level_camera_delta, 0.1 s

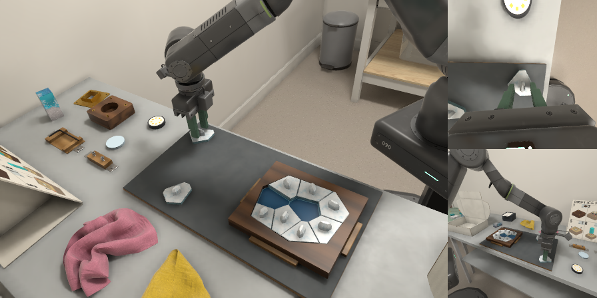R -118 546 691, 1 100 0, 50 0 87, 32. Base. Camera 1386, -7 67 74, 100 10 0

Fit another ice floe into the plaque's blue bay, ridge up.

R500504500500500501468 B500500500
